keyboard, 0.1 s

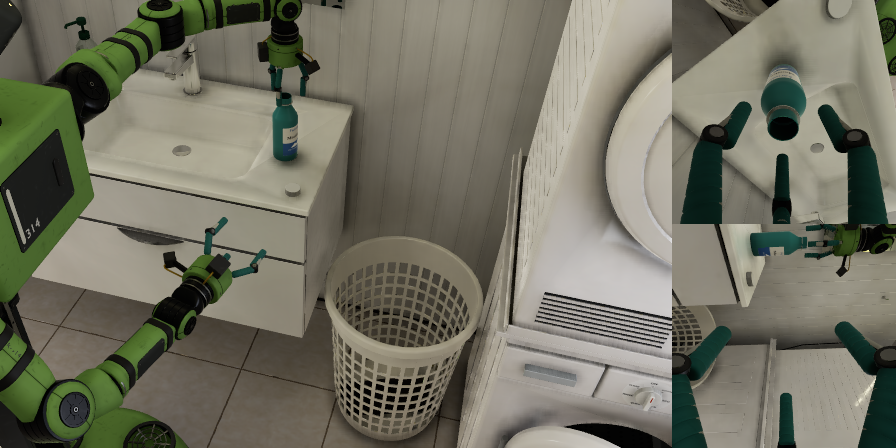R -152 989 1046, 42 0 91, -46 -86 21, 102. L -81 903 1485, 0 100 0, -29 0 -96, 72. Camera 1088, 3 66 75, 100 -5 0

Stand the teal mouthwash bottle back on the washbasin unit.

L> a1 r14 s13 e4 z18
